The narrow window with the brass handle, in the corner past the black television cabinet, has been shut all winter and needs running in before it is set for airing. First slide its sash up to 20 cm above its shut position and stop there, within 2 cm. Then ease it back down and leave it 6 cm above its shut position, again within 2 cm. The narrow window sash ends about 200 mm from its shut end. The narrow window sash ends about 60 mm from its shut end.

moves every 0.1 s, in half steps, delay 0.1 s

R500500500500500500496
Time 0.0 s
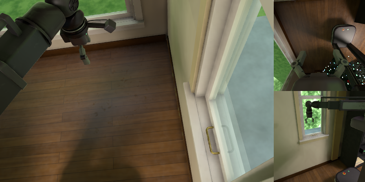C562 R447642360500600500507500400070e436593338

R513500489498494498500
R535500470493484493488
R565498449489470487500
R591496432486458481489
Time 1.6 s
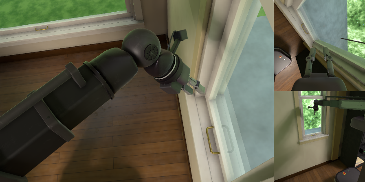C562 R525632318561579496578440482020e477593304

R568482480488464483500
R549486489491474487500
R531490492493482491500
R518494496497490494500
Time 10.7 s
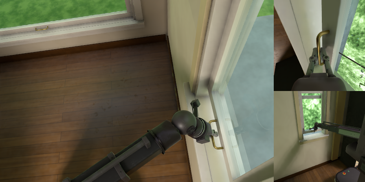C562 R542713316556583504583444506007e495671300

R498436500e496456498
R498438500e498456500
R498436500e498456500
R498436500e496456500
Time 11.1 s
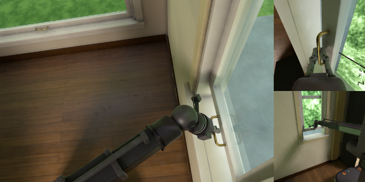C562 R542703316556583504582444506007e495661300

R498438500e498456500
R498438500e498456500
R498438500e498456500
R498440500e498456500
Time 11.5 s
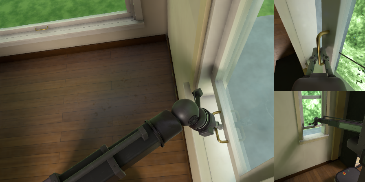C562 R542694316556583504582444506007e495653300

R498446500e502456500
R498458500e504464502
R498474500e510480501
Re506500499
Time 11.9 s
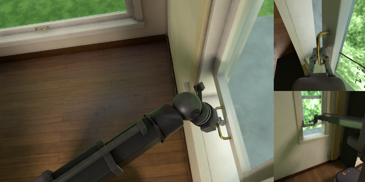C562 R542684316554584503584446506007e496642300

Re504510500
Re502510500
Re502508498
Re502508498
Re502508498
Re502508498
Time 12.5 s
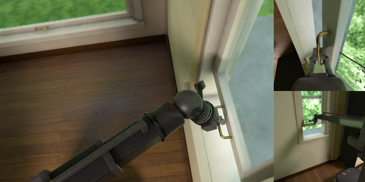C562 R542683316554584504584446506007e496642300

Re502508498
Re502508498
Re502508498
Re502508498
Re502508498
Re502508498
Re502508498
Re502508498
Re502508498
Re502508498
R498502500e494510499
R498510500e494518499
R498524500e496528496
R498540500e500536498
R498552500e502542498
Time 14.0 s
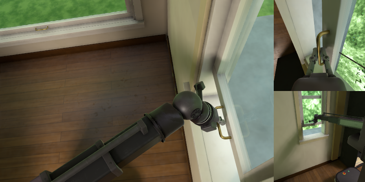C562 R542686316554584504584445506007e496647300

R498552500e502544498
R498550500e500544498
R498550500e502544498
R498552500e502544498
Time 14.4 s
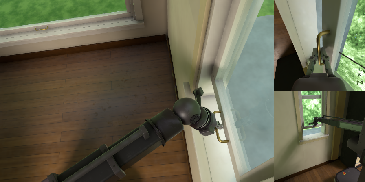C562 R542697316554584504584446506007e496657300

R498550500e500544498
R498550500e500544498
R498550500e500544498
R498550500e500544498
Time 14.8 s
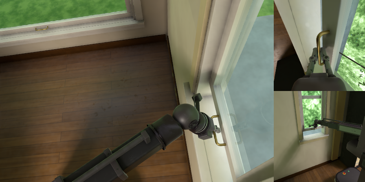C562 R542705316554584504584446506007e496665300

R498550500e500544498
R498548500e500544498
R498540500e496542496
R498526500e494534499
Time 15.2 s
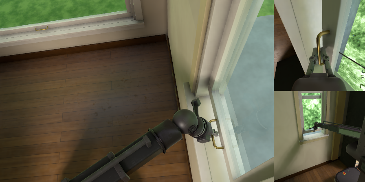C562 R542716316554584504584446506007e496677300

R498512500e494518499
Re502510498
Re502506498
Re502506498
Re502508498
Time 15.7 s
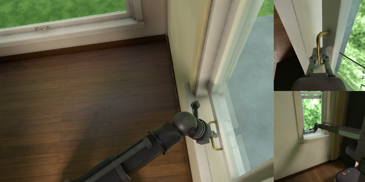C562 R542719316554584504584445506007e496678300

Re502508500
Re502508500
R500510500500500502514e502508498
hold
R500504498502500500500
R498494498502500498500
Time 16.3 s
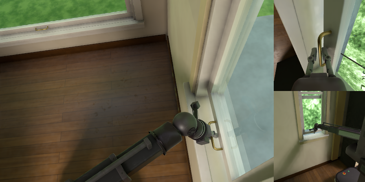C562 R542720316554584504584446507021e496679300

R496494498502500496500
R494492501501500492500
R490488499501500488500
R484482498500500484500
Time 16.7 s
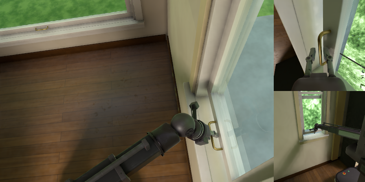C562 R541719316558581505581442506021e492679299

R478480498500502482500
R466480498500500484500
R453486497501500488524
R435492495501500494500
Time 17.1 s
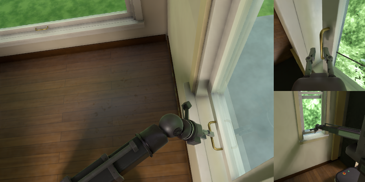C562 R535715315567574505573432506021e481679298

R419498495502500498540
R415498495500500500540
R423498494
R441500496
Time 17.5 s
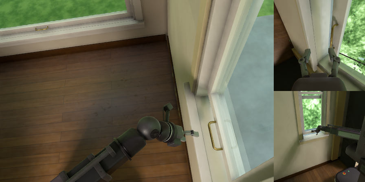C562 R518714314569572505572431505061e464679295

R461500496
R482502498
hold
hold
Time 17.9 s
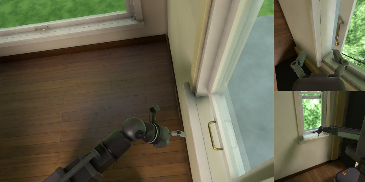C562 R510714314569572505572431505070e459679295

hold
hold
hold
hold
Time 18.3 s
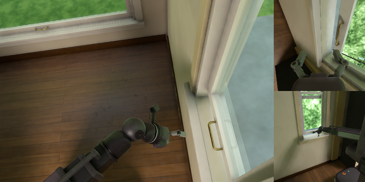C562 R510714314569573505572431505070e459679295

hold
hold
hold
hold
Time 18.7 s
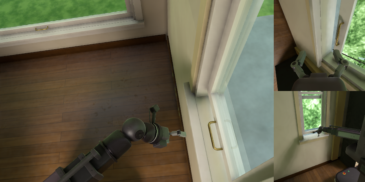C562 R510714314569573505572431505070e459679295

done
